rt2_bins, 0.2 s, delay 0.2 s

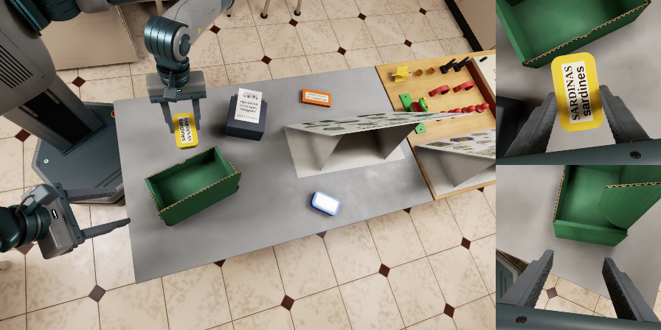R 561 11 135, 13 51 -85, 97 -25 0, 70. L 493 277 111, 21 -14 -97, -55 -84 1, 59. Base. Camera 775 119 769, -11 30 -95, 70 70 14

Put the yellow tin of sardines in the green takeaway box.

0 128 128 128 128 128 128 115 162 117 126 129 128 134 157 128 128 128
